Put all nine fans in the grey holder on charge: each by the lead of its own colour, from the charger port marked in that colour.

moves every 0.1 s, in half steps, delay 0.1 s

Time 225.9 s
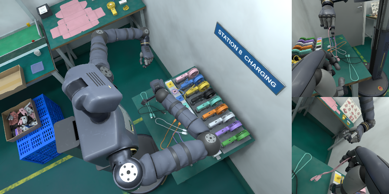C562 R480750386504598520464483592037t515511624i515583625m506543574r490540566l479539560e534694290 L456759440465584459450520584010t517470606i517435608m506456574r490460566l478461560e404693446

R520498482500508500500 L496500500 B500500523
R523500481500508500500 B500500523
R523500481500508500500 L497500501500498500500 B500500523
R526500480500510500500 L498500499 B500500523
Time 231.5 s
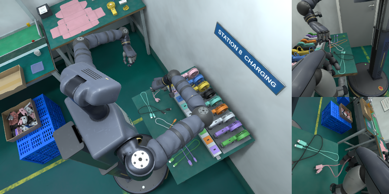C562 R483770396505598520400505502036t515511624i515580625m506544575r490540566l479539560e533696319 L430759444473584453435521573010t517470606i517435608m506456574r490460566l478461560e376696439

R461548501e474556504
R456544501i500502501e471562501
R454540502e467562501
R451538503e462560502
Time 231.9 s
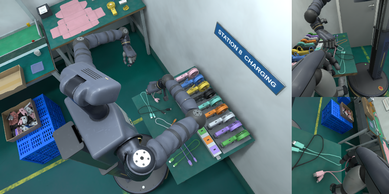C562 R474781396505598520400505502037t515511624i515583625m506543574r490540566l479539560e527707321 L430759444473584453435521573010t517470606i517435608m506456574r490460566l478461560e376696439

R448534504e458558502
R446534505e454558500
R446534504i500499500e452554501
R451534503m500500501e451552499
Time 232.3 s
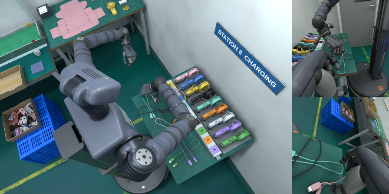C562 R462789397505598520400505502037t515511624i515583626m506543574r490540566l479539560e518720321 L430759444473584453435521573010t517470606i517435608m506456574r490460566l478461560e376695439

R457530504i500498500e452544500
R466526503m500501501
R480516502i500498499
hold
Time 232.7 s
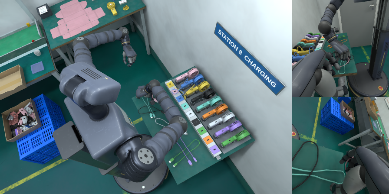C562 R454795398506598519400505502037t515511624i515582626m506543574r490540566l479539560e508729321 L430759444473584453435521573010t517470606i517435608m506456574r490460566l478461560e376695439

hold
hold
hold
Ri499501501
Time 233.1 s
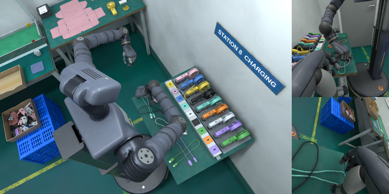C562 R454795398506598520400505502036t515511624i515581625m506544575r490540566l479539560e507729322 L430759444473584453435521573010t517470606i517435608m506456574r490460566l478461560e376695439

hold
hold
hold
hold
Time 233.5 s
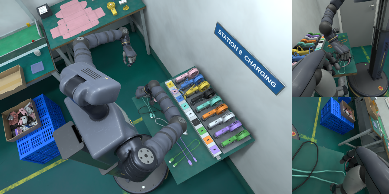C562 R454795398506598520400505502037t515511624i514583626m506544575r490540566l479539560e507729322 L430759444473584453435521573010t517470606i517435608m506456574r490460566l478461560e376695439

Ri500498500
hold
hold
hold
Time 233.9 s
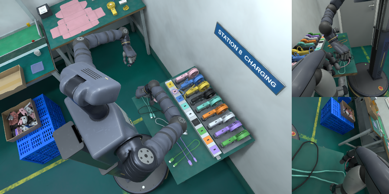C562 R454795398506598520400505502037t515511624i515583626m506544575r490540566l479539560e507729322 L430759444473584453435521573010t517470606i517435608m506456574r490460566l478461560e376696439

Ri501498500m500500499
hold
Rt500494500i500506500m500500501
Rt500486500i500517499m500500501
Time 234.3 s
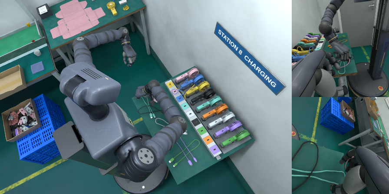C562 R454795398506598520400505502037t515511624i515582626m506544574r490540566l479539560e507729322 L430759444473584453435521573010t517470606i517435608m506456574r490460566l478461560e376696439

Rt500479499i500527496
Rt500483498i501523495
Ri500508498
Ri500498501
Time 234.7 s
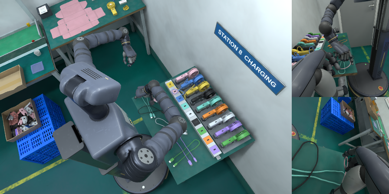C562 R454795398506598520400505502072t515490623i516610622m506544575r490540566l479539560e507729322 L430759444473584453435521573010t517470606i517435608m506456574r490460566l478461560e376695439

Ri500495502
hold
hold
hold
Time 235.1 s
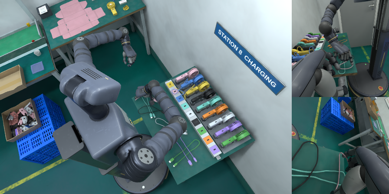C562 R454795398506598520400505502072t515488623i516606623m506544575r490540566l479539560e507729322 L430759444473584453435521573010t517470606i517435608m506456574r490460566l478461560e376695439

hold
hold
hold
hold
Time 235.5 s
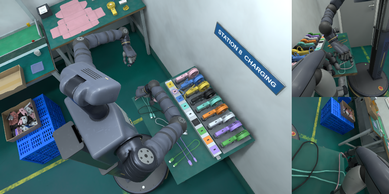C562 R454795398506598520400505502072t515488623i516606624m506544575r490540566l479539560e507729322 L430759444473584453435521573010t517470606i517435608m506456574r490460566l478461560e376695439

hold
hold
hold
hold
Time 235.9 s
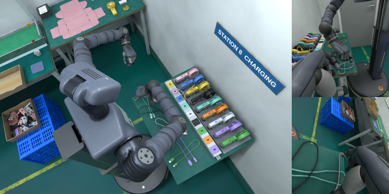C562 R454795398506598520400505502072t515488623i516606624m506544575r490540566l479539560e507729322 L430759444473584453435521573010t517470606i517435608m506456574r490460566l478461560e376695439

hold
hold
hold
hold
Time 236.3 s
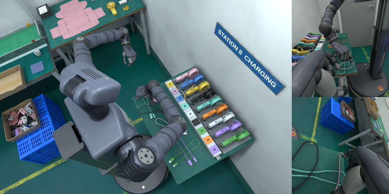C562 R454795398506598520400505502072t515488623i516606624m506544575r490540566l479539560e507729322 L430759444473584453435521573010t517470606i517435608m506456574r490460566l478461560e376695439

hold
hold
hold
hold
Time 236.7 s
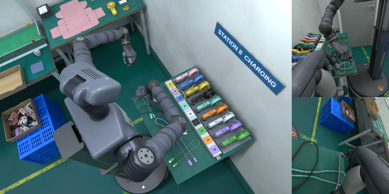C562 R454795398506598520400505502072t515488623i516606624m506544575r490540566l479539560e507729322 L430759444473584453435521573010t517470606i517435608m506456574r490460566l478461560e376695439

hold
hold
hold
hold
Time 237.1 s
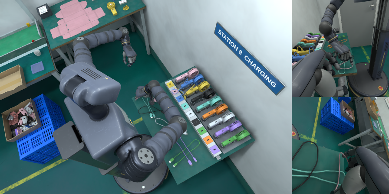C562 R454795398506598520400505502072t515488623i516606624m506544575r490540566l479539560e507729322 L430759444473584453435521573010t517470606i517435608m506456574r490460566l478461560e376695439

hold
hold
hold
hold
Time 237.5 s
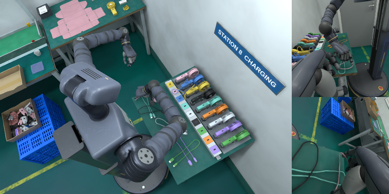C562 R454795398506598520400505502072t515488623i516606624m506544575r490540566l479539560e507729322 L430759444473584453435521573010t517470606i517435608m506456574r490460566l478461560e376695439

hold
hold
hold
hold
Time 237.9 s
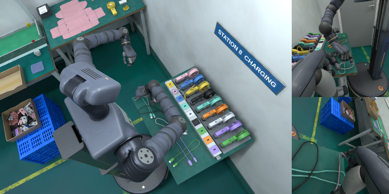C562 R454795398506598520400505502072t515488623i516606624m506544575r490540566l479539560e507729322 L430759444473584453435521573010t517470606i517435608m506456574r490460566l478461560e376695439

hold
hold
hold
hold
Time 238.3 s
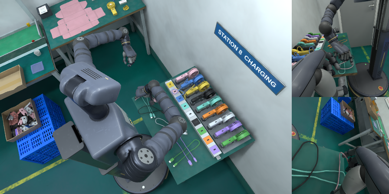C562 R454795398506598520400505502072t515488623i516606624m506544575r490540566l479539560e507729322 L430759444473584453435521573010t517470606i517435608m506456574r490460566l478461560e376695439

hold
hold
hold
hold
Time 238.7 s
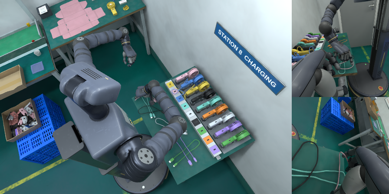C562 R454795398506598520400505502072t515488623i516606624m506544575r490540566l479539560e507729322 L430759444473584453435521573010t517470606i517435608m506456574r490460566l478461560e376695439

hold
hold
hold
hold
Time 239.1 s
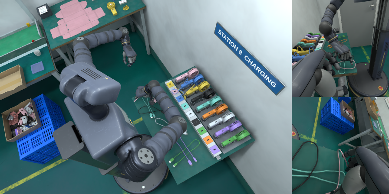C562 R454795398506598520400505502072t515488623i516606624m506544575r490540566l479539560e507729322 L430759444473584453435521573010t517470606i517435608m506456574r490460566l478461560e376695439

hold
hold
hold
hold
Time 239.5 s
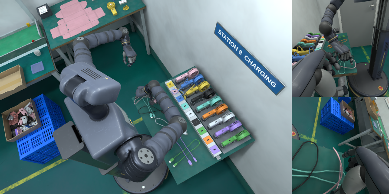C562 R454795398506598520400505502072t515488623i516606624m506544575r490540566l479539560e507729322 L430759444473584453435521573010t517470606i517435608m506456574r490460566l478461560e376695439

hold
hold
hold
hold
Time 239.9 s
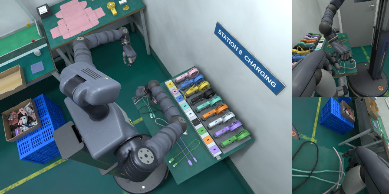C562 R454795398506598520400505502072t515488623i516606624m506544575r490540566l479539560e507729322 L430759444473584453435521573010t517470606i517435608m506456574r490460566l478461560e376695439

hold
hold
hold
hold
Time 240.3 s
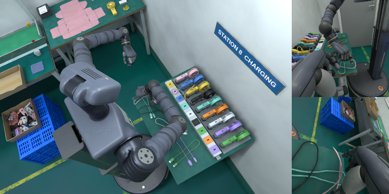C562 R454795398506598520400505502072t515488623i516606624m506544575r490540566l479539560e507729322 L430759444473584453435521573010t517470606i517435608m506456574r490460566l478461560e376695439

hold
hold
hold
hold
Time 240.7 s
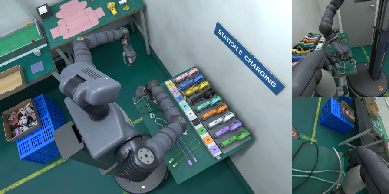C562 R454795398506598520400505502072t515488623i516606624m506544575r490540566l479539560e507729322 L430759444473584453435521573010t517470606i517435608m506456574r490460566l478461560e376695439

R499476502t500512502i499488502
R498450504t500518502i499482502
R498432504i500484501
R501428498499502502500t500511500i500489500
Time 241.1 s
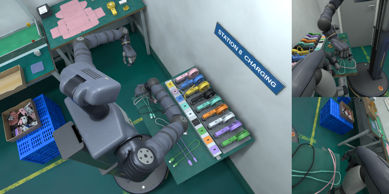C562 R453788399506598520400505502051t515502625i515591626m506544575r490540566l479539560e509728322 L430759444473584453435521573010t517470606i517435608m506456574r490460566l478461560e376695439

R510432491500514506500t500511500i500489500
R518446484497526512500t500512500i500488500
R525460476496532516500t500511500i500488500
R531472467496534516500t500509500i500488500
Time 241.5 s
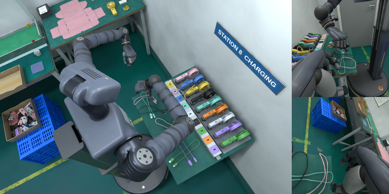C562 R456775396502598518401499516029t515516625i515576626m506544575r490540566l479539560e516724319 L430759444473584453435521573010t517470606i517435608m506456574r490460566l478461560e376696439

R535480463496534516500t500509500i500489500e541508437
R536484461498532516500t500510500i500494500
R539488460496532514500t500503499i500495499
R542490457496532514500t501514496i502484495m500500498r500501498l500501498
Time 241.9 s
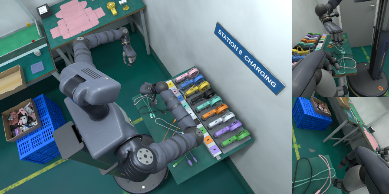C562 R463770388495599516409489540012t515527625i515565626m506544574r490540566l479539560e525726305 L430759444473584453435521573010t517470606i517435608m506456574r490460566l478461560e376695439

R543492455496534516500t500504499i500496499m500500499r500501500l500501500
R543494453496534516500t501513496i502489496m500500498r500500499l500500499
R546494452496532514500t500496502i499508503m500500501r500500501l500500501
R549494451498532514500t500503500i500498500m499500500r500500499l501500500
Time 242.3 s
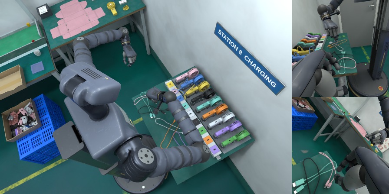C562 R473768378488598515424481562000t516537622i517553622m506544573r490540565l478539559e530729288 L430759444473584453435521573010t517470606i517435608m506456574r490460566l478461560e376695439

R550494447498532516500t499493502i498509502m500500501r500500501l501500501
R551494445496532516500i499506501m500500501
R552494444496532514500
R554494443496532514500
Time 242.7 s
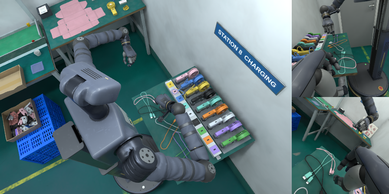C562 R484767367480597517445475579007t515531624i515562625m506544574r490540566l479539560e532729268 L430759444473584453435521573010t517470606i517435608m506456574r490460566l478461560e376695439

R558494440496532516500
R559492438496532514500
R553490442497526512500
R543490453496520509500
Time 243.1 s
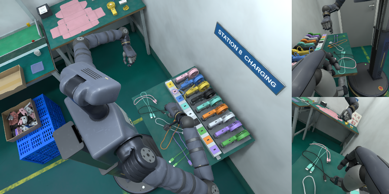C562 R496765353475595520468472591008t515530624i515563625m506544575r490540566l479539560e532725247 L430759444473584453435521573010t517470606i517435608m506456574r490460566l478461560e376695439

R526494474
hold
R500500500500500500500
hold
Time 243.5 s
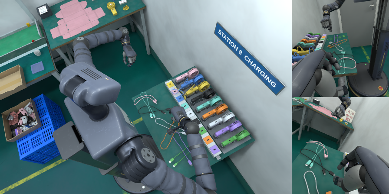C562 R501764349473594521475472593008t515530624i515563625m506544575r490540566l479539560e531720238 L430759444473584453435521573010t517470606i517435608m506456574r490460566l478461560e376695439

hold
Rt500496501i499507501
R500500500t500483503i499521503
Rt500469501i499533500
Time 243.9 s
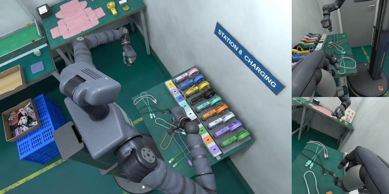C562 R501764349473594521475472593013t515528625i515567626m506544575r490540566l479539560e531720238 L430759444473584453435521573010t517470606i517435608m506456574r490460566l478461560e376695439

Rt500465498i500532497
Rt501475496i501521496
hold
Rt500495499
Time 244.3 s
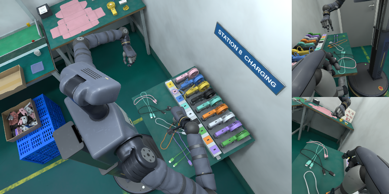C562 R501764349473594521475472593068t515491624i515604624m506544575r490540566l479539560e531720238 L430759444473584453435521573010t517470606i517435608m506456574r490460566l478461560e376695439

hold
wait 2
Lt501501502i500499503
Lt501508510i498490512
Lt501520517i497475517
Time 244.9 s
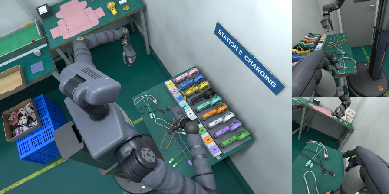C562 R501764349473594521475472593072t515488623i515605624m506544575r490540566l479539560e531720238 L430759444473584453435521573011t518471608i517434611m506456574r490460566l478461560e376695439

Lt500531515i498466511
Lt499529507i500474502
Lt498519500
Lt497509498i500495499
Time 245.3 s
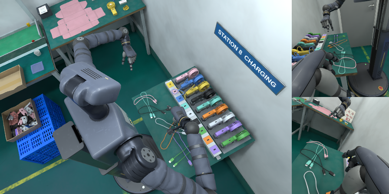C562 R501764349473594521475472593072t515488623i515605624m506544575r490540566l479539560e531720238 L430759444473584453435521573064t518505625i515397625m506456574r490460566l478461560e376695439

Lt498505498i500498499
hold
hold
R489512515488508497500t500512502i500494502 L500496500t499489501i500505500
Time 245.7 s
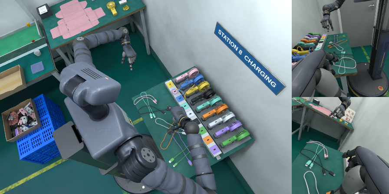C562 R501764349473594521475472593072t515488623i515605624m506544575r490540566l479539560e531720238 L430759444473584453435521573070t515512623i515398625m506456574r490460566l478461560e376695439

R479524530477516493500t500516501i500489502 L500494500t500482501i500511500
R476524536474520489500t500515498i500488501 Lt500484501
R478520536473522487500t500511492i500490497 Lt500486500i500506498
R477520534473524487500t501512484i500491491 Lt500485500i500509499
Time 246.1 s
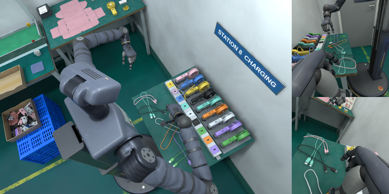C562 R497768354480598508485489598048t515505623i515592626m506544575r490540566l479539560e531726247 L430758444473584453435521573047t515495624i515410625m506456574r490460566l478461560e376695439

R478518532475524487500t501509486i501488483 Lt500486500i500513500
R479518530478526486500t501511490i501489485 Lt500489500i500513500
R480518533478526484500t501511496i501490492e482528584 Lt500492500i500512500
R477520534480528485500t501510499i501490498e478526584 Lt500492500i500511500
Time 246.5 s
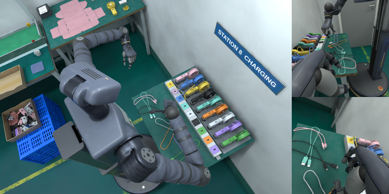C562 R492773361490599493504508600026t517519607i516576608m506544575r490540566l479539560e527735264 L430758444473584453435521573023t515478624i515424625m506456574r490460566l478461560e376695439

R476520537484530487500t500509500i501488500 Lt500492500i500511500
R474522537488532486500t500506500i501490500 Lt500498499i500504499r500500499l501500499
R472524536494534489500i501495500 Lt500499500i500502500r501500500l501500500
R471524538503534493500t500499500 Lt500499500i500501500
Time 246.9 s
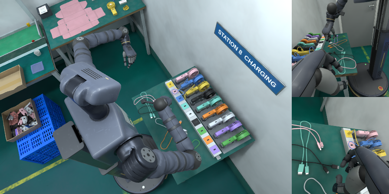C562 R487777369497599483529517594009t517530607i518563608m506544574r490540566l479539560e520741282 L430758444473584453435521573011t515472624i515435625m506456574r490460566l479461559e376695439

R474524537508534497500t500501498i501493497m500500498r500500498l500500498 Lt501494499i501506499m500500498r500500499l500499499
R477524534513534501500t500502500i500499500m501500500r499500500l500500499 Lt500501500i500499500m500501500r499500500l500499500
R479526530518532503500t500502499i500498499m500500501 Lt500497499i500503499r499500500
R479526528521528507500t501509497i501493497m500500498r500500498l500500499 Lt499501501i499499501m500500501r500500501l500500501
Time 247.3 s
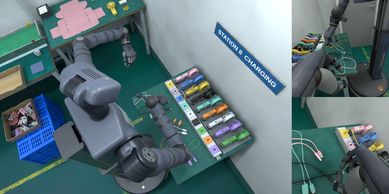C562 R482783377494599491552511585006t517531606i518560607m507543574r490540565l479539559e510747289 L430758444473584453435521573008t515470624i516437625m506457574r490460565l479460559e376695439

R481524525522528509500t501501501i500501501m499500500r500500501l500500501 Lt500499500i500501500
R482526523523526512500m500500501e466518488 Lt501494499i501505499m500500498r500500498l500500498
R484530524523524512500t500496502i499505502e469516485 Lt500499500i500501500m499500500r500500499l500501500
R484542522519522512500e467516486 Lt500496499i500503499m500500499l501500499
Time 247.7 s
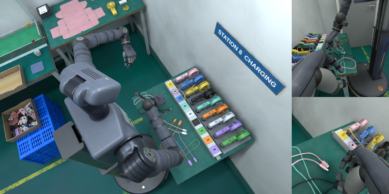C562 R477789383487599509568502573004t518533606i518560608m506543574r490540566l479539560e501751287 L430758444473584453435521573003t516466623i516440624m507457573r490460565l478461559e376695439

R486548518515516511500 Lt499504501i499497501m500500501r500500501l501500501
R492532510508508506500
R497510501504504502500 Ll500500501
hold
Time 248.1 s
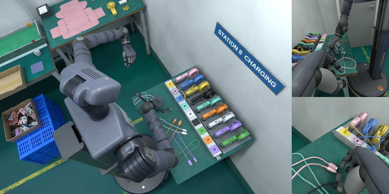C562 R475796387482596520575501566005t518532607i518561608m506543574r490540566l478539560e495754285 L430758444473584453435521573007t515469624i515437625m506457574r490460566l479461559e376695439

hold
R504512502489498491500
R506524500479498483500
R506528500478498480500
